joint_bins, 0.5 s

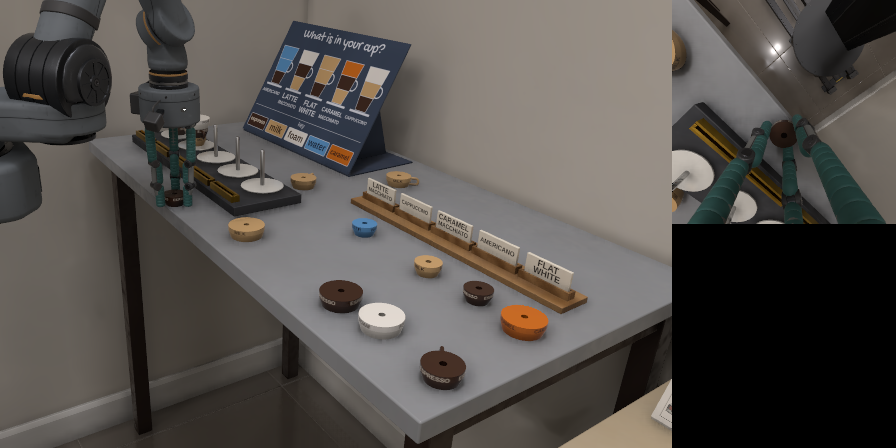R joints 33 -68 22 138 -6 22 -64, 399 60 16, 0 0 -100, -100 -6 0, 38. Torso joints 739. Base. Camera -18 -987 444, 55 74 -39, 81 -58 5

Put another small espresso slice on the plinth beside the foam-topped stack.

134 119 100 108 113 184 116 58 128 128 128 128
